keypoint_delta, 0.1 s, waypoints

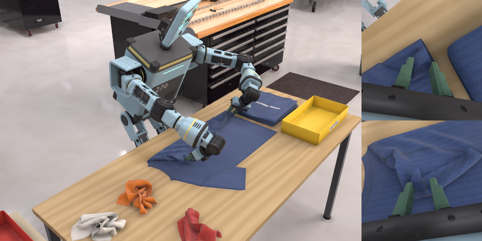R 24 1100 1508, -56 66 50, 67 1 74, 30. L 281 1099 1955, -46 77 44, 88 44 15, 30. Base. Camera 1138, -1 51 86, 100 2 0

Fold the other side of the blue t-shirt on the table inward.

R500500501500501499500501499 L500499501 B500500500
